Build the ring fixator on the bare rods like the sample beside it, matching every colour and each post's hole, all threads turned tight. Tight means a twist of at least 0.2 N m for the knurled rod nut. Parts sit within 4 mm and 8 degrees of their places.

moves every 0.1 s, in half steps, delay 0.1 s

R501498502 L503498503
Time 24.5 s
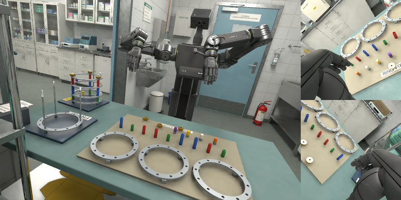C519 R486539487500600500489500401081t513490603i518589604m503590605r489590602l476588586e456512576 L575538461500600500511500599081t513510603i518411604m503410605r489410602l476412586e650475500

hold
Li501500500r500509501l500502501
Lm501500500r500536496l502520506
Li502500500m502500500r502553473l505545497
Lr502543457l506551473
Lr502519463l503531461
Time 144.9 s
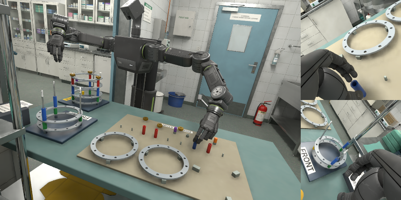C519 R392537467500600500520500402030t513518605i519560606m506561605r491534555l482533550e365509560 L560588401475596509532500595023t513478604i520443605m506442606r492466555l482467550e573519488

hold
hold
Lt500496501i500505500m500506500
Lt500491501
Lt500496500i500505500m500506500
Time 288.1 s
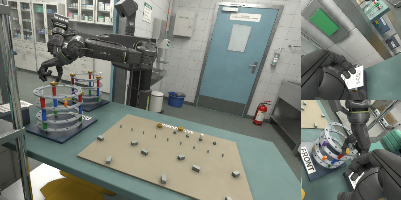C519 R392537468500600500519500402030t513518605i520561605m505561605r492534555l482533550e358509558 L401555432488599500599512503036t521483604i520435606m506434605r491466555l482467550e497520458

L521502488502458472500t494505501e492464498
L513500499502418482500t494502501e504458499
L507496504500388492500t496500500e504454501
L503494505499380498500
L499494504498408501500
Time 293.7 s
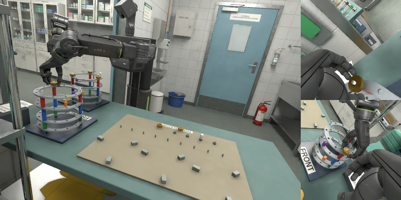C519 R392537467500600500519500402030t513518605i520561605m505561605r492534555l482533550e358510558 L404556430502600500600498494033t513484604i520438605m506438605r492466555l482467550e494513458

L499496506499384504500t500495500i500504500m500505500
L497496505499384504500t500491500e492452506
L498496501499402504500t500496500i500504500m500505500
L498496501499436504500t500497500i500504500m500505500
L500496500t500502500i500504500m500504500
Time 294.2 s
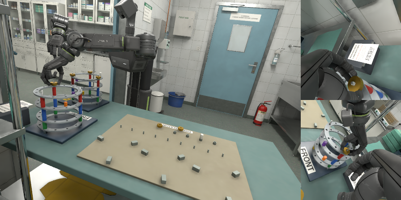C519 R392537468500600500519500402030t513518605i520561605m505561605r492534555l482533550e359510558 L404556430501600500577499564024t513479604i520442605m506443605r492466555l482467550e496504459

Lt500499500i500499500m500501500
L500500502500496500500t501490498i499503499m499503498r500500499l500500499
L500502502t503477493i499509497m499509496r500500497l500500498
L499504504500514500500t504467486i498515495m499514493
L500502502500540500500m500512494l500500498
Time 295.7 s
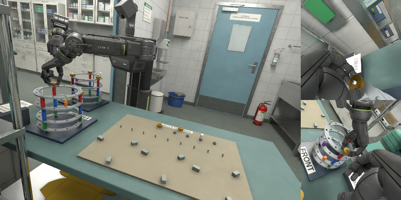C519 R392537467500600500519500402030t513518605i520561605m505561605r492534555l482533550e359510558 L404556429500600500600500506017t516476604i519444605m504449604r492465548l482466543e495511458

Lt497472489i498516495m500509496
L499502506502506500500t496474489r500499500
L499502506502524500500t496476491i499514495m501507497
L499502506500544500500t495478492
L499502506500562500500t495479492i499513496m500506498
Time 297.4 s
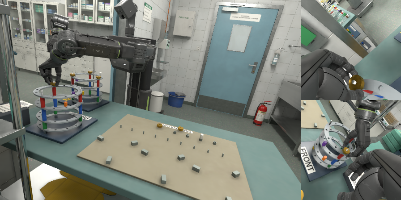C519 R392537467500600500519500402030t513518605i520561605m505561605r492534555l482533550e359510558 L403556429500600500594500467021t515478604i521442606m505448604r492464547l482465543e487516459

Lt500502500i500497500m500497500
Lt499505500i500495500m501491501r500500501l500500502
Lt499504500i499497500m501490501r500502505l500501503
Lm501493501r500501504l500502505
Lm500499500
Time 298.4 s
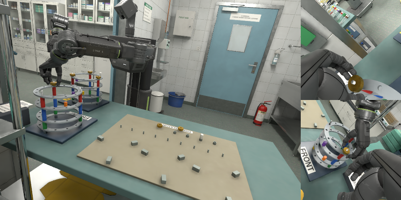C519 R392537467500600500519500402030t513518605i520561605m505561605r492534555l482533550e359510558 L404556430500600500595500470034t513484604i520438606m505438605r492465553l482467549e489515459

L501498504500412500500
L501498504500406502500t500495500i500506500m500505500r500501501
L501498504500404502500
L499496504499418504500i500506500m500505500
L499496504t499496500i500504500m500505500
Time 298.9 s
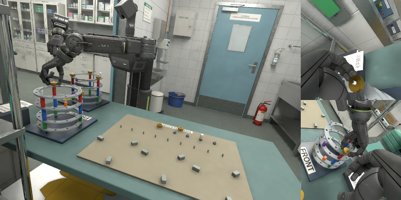C519 R392537467500600500519500402030t513518605i520561605m505561605r492534555l482533550e359510558 L404556430501600500596499529025t513480604i520443606m505442605r492466555l482467550e497508459

L499496504500474502500t500499500i500501499m500504500
Lt501489497i499507498m500504498r500500499l500500499
L501500502t503480494i498511497m500507497r500500498l500500498
L501502502t503480494i498511497m500507497r500500497l501500498
L501504502500516500500t503478492i498512496m499508496l501500498
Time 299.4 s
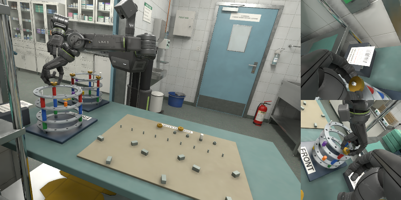C519 R392537467500600500519500402030t513518605i520561605m505561605r492534555l482533550e359510558 L404556430500600500589500545020t513478604i520445606m505446604r492466554l482467549e497506459

L500504502500544500500r500500498l501500498
L500504502500568500500t503477492i498513496r500500498l500500498
L500502502500584500500t502474490i498515495m500509496r500500498l500500498e476534498
L500502502502592500500t501472488i498517494m501510496r500500498l500500498
L499502504502596500500t500471487i498518493r500500498
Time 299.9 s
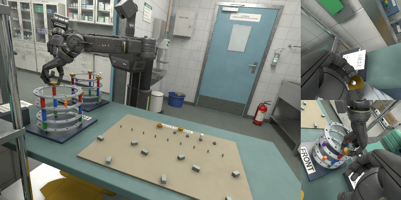C519 R392537467500600500519500402030t513518605i520561605m505561605r492534555l482533550e359510558 L404556429501600500599499511017t515476604i520444606m504448603r492466550l482467546e495511458

L500500508501582502500i497519493l500499498
L500500510501554502500t500473488i497520492r499499498
Lt499474489m500505498
Lt497475490i498520493m500504499l500499499
Lt495477490i498517494m500502499r500499499
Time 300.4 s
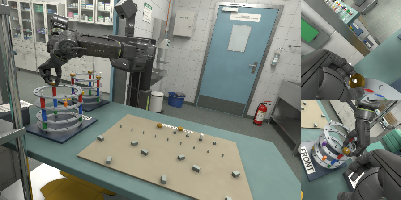C519 R392537467500600500519500402030t513518605i520561605m505561605r492534555l482533550e359510558 L404556429500600500596500471015t518475603i520444606m505451603r492466548l482466544e488515459

Lt495479492i498516495m500501500
Lt495484495i499512497
Lt499495499i500504499m500501500
Lt501501500i501500500m501500500r500501500
Lt500501500i501499500m500499500
Lt500501500i500499500m500498500
Lt500502500i500498500m500498500
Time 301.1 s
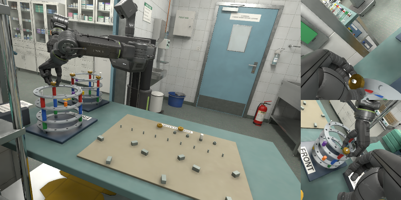C519 R392537467500600500519500402030t513518605i520561605m505561605r492534555l482533550e358510558 L404557429500600500595500469020t518478604i519441606m505449603r492466547l482465543e488515459

Lt499505500i500495500m501493501r500500501l500500501
Lt497508500i500493499m501487501r500499504
Lt496507500i500496499m501486501r500500504l500502504
Lm500492501l500501503
Lm500499500r500500502l501502503
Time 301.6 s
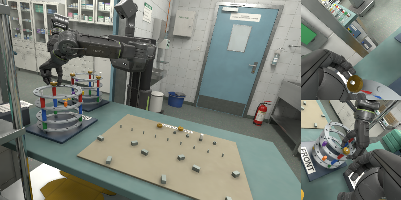C519 R392537468500600500519500402030t513518605i520561605m505561605r492534555l482533550e359510558 L404557430500600501595500469039t514486604i519435605m505434605r492466551l482467546e488515459

Li501500500m500502500r500500502l501501502
L501496504t499500500l501501502
L501480504r500500502
L507464504l500500501
L536454504498496500500r500500502l500500501
L572456508498492500500e576476493
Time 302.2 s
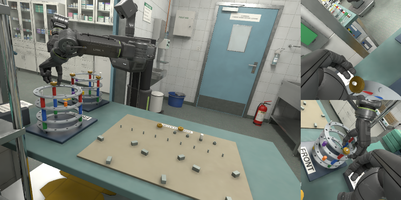C519 R392537467500600500519500402030t513518605i520561605m505561605r492534555l482533550e359510558 L404554430500600501595500469038t513486604i520435605m505435605r492466554l482468549e488514459

L608476511500488500500
L633500512500486500500
L644518515502484500500
L647528513502484500500
L646532515502484500500
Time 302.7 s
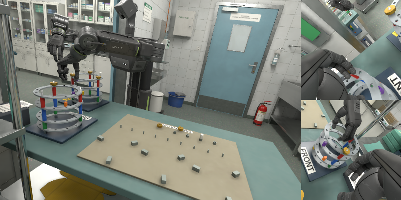C519 R392537467500600500519500402030t513518605i520561605m505561605r492534555l482533550e359510558 L427551431500600500597500477038t513486604i520435605m505435605r492466555l482468550e517513460

L646534515500484498500
L646538515500482498500
L646540515500482498500
L646542515502484499500
L647544513502484499500
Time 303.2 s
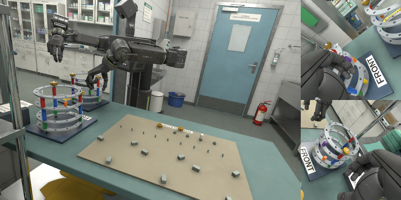C519 R392537467500600500519500402030t513518605i520561605m505561605r492534555l482533550e359510558 L456559434500600499599500489038t513486604i520435605m505435605r492466555l482468550e543517471

L645546513500484498500
L644546515500484498500
L642546514500484498500
Re500500498 L642546514500484500500e571504584
L642546514500484500500
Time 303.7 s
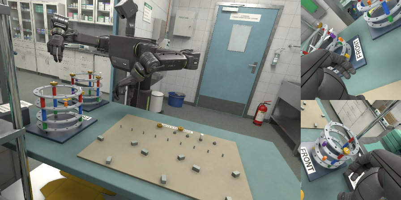C519 R392537467500600500519500402030t513518605i520561605m505561605r492534555l482533550e359510558 L485568436500600500600500500038t513486604i520435605m505435605r492466555l482468550e561517488

L642546514500482500500
L642546514500482498500
L640548514500484498500
L626554513500486498500
L608560511500488498500
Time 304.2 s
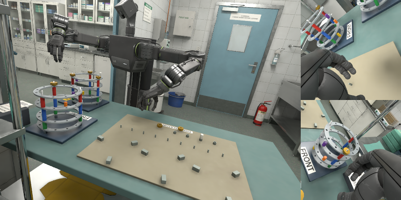C519 R392537467500600500519500402030t513518605i520561605m505561605r492534555l482533550e359510558 L511577438500600500599500511038t513486604i520435605m505435605r492466555l482468550e570518501

L574560509
L542554506500494498500
L518538504
hold
hold
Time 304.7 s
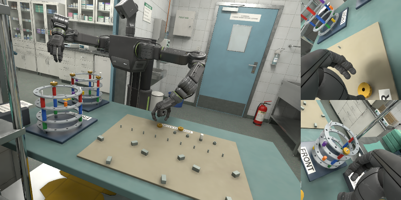C519 R392537467500600500519500402030t513518605i520561605m505561605r492534555l482533550e359510558 L525589439500600501599500517038t513486604i520435605m505435605r492466555l482468550e572519505

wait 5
L498496501
hold
hold
L499498504
hold
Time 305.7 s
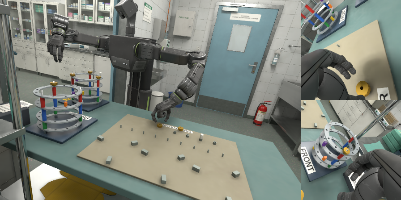C519 R392537467500600500519500402030t513518605i520561605m505561605r492534555l482533550e359510558 L525589439501600500598499517038t513486604i520435605m505435605r492466555l482468550e571519505

hold
L501512502498502501500
L502524500
L502532500
L500530500
L500524502
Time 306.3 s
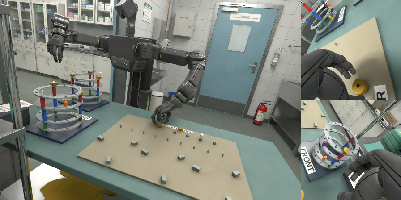C519 R392537467500600500519500402030t513518605i520561605m505561605r492534555l482533550e359510558 L526594439500600500599500516038t513486604i520435605m505435605r492466555l482468550e571520504

L500516502
hold
hold
hold
Lt500498500i500502500m500502500
Lt500492500i500508500m500508500
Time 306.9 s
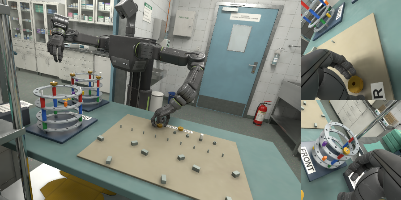C519 R392537467500600500519500402030t513518605i520561605m505561605r492534555l482533550e359510558 L526596439500600500599500516038t513486604i520435605m505436605r492466555l482468550e570520503

Lt500489500i500511500m500511500
Lt500497500i500503500m500502500
Lt500496500i499501500m500501500r500500499l500499500
Lt500492498i499503499m500502499r500500497l500499498
L500500502t501490498i499505499m500505499l501500498
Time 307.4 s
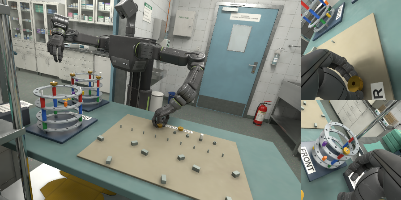C519 R392537467500600500519500402030t513518605i520561605m505561605r492534555l482533550e359510558 L526596439500600500599500516023t513478604i520442605m505443605r492466555l482467549e570520503

Li500505499m500505499l501500498
Li499506499r500500498l501500498
Lt500491498m500505498r500500498
Lt500490498r500500498l500500498
Lr500500498l500500498
Li500505499r500500498
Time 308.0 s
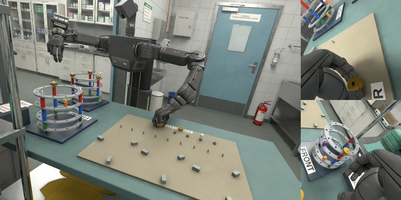C519 R392537467500600500519500402030t513518605i520561605m505561605r492534555l482533550e359510558 L526596438500600500599500516020t513477604i519444605m506444605r492466550l483467546e570520503

Lm499505499r500500498l500499498
hold
L499490504
L497474503t502489497r499499499l500499499
L482452498500494500500e504500509
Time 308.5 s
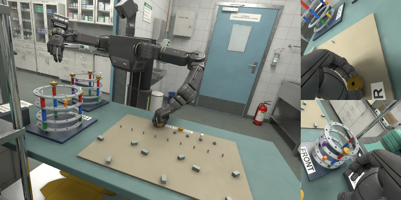C519 R392537467500600500519500402030t513518605i520561605m505561605r492534555l482533550e359510558 L525596438500600500599500516020t512477604i520444605m505444605r492466548l482466543e571520503

L458430488500484500500
L425420477500472500500
L401424467500462500500t500490497r500499499
L382432460500454502500
L374438459500452502500
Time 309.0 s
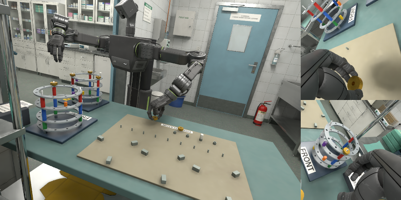C519 R392537468500600500519500402030t513518605i520561605m505561605r492534555l482533550e359510558 L514583434501600500595499532020t513476604i520444605m505444605r491465547l482465543e569517501

L370438458500450502500
L370438460500450502500
L370438460498450501500
L370438460497450503500
L370438458497450503500
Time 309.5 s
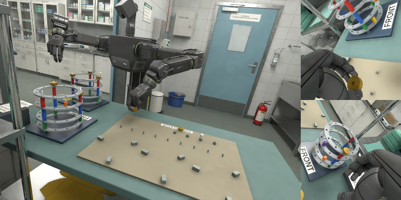C519 R392537467500600500519500402030t513518605i520561605m505561605r492534555l482533550e359510558 L488571425501600500579499561020t513476604i520444605m505444605r491465547l482465543e560517486

L370440458497450503500
L369440455500450502500
L369442455500450502500
L368444457500450500500e369496416
Re502500499 L368448457498450500500e357488426
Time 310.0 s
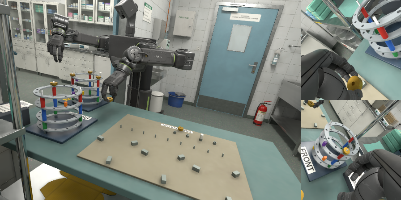C519 R392537467500600500519500402030t513518605i520561605m505561605r492534555l482533550e359510558 L462560416500600501554500584020t513476604i520444605m505444605r491465547l482465543e540518469

L366452457498450500500e345480435
L366458459498450500500e337464450
L364460458498450500500e324448463
L364464456498450500500e315436482
L367464455498450500500e305432502
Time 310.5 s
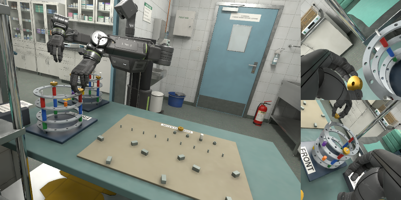C519 R392537467500600500519500402030t513518605i520561605m505561605r492534555l482533550e359509558 L435552406500600501523499597020t513476604i520444605m505444605r491465547l482465543e507511459

L369468455498450500500e289442525
L390476462496458499500e308460540
L421494476496470501500e356484538
L458506488496482501500
hold
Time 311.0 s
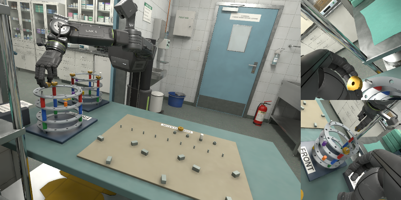C519 R391537467500600500519500402030t513518605i520561605m505561605r492534555l482533550e359509558 L412548398500600501495499600020t513476604i520444605m505444605r491465547l482465543e475503464

L499504498
Li499506498m500506497r500499500
hold
hold
L501498504
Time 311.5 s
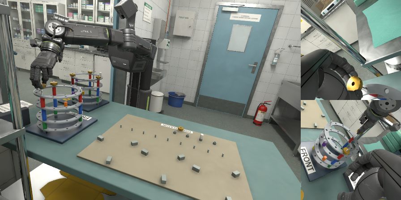C519 R392537467500600500519500402030t513518605i520561605m505561605r492534555l482533550e359509558 L411549397500600500492500600020t513477604i520445605m505445605r492464547l482465543e473504464

hold
L503498505
L505498505
hold
hold
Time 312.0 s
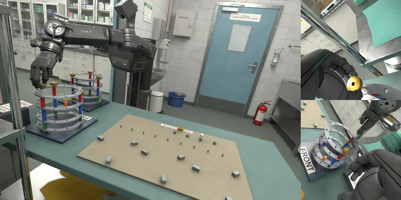C519 R392537467500600500519500402030t513518605i520561605m505561605r492534555l482533550e359509558 L411549398500600500492500600020t513477604i520445605m505445604r492464547l482465543e474504464

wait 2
L501504502
L501510502501500502500
L500514502
L501512502
L501510504500500500500i499505499m501505499
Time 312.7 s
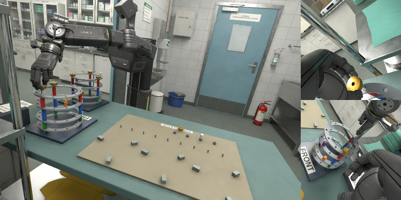C519 R392537467500600500519500402030t513518605i520561605m505561605r492534555l482533550e359509558 L411551397499600501492499600020t513477604i520445605m505445604r492464547l482465543e474505464

L501508504
L501512504
L501514504
L501514504
L501510502
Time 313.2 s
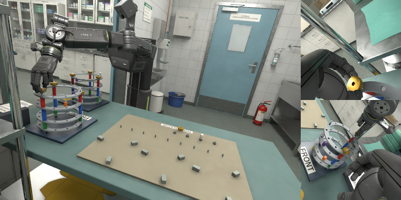C519 R392537467500600500519500402030t513518605i520561605m505561605r492534555l482533550e359509558 L411554398499600501492499600020t513477604i520445605m506444605r492464547l482465543e474506464

hold
L501500504500506500500
L501498504500538500500
L501500504500576500500
L501498502500606500500e570508479
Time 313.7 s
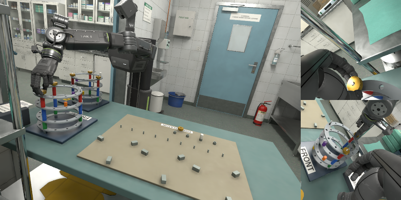C519 R392537468500600500519500402030t513518605i520561605m505561605r492534555l482533550e359509558 L411555397500600501502499600020t513477604i520445605m506444605r492464547l482465543e478507462

L501498502500612502500
L501498502500584502500
hold
L501498504500520502500
hold
